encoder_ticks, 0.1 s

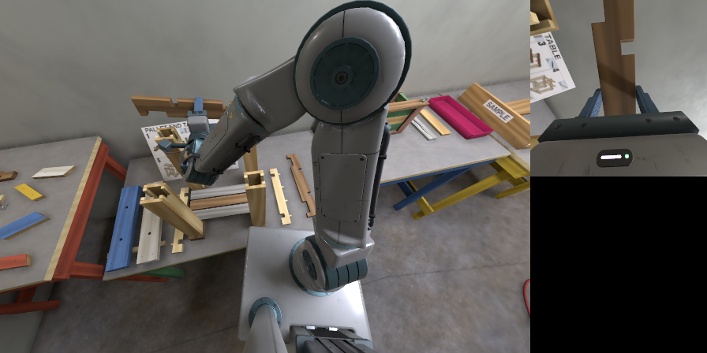R joints -19 20 50 131 -128 79 -122, 441 372 467, 97 24 0, 3 -9 100, 59. Torso joints 482. Base. Camera -7 154 819, 53 3 -85, 5 -100 0
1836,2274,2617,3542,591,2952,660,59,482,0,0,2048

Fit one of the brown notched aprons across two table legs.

1829,2301,2594,3571,514,2957,652,49,482,0,0,2048
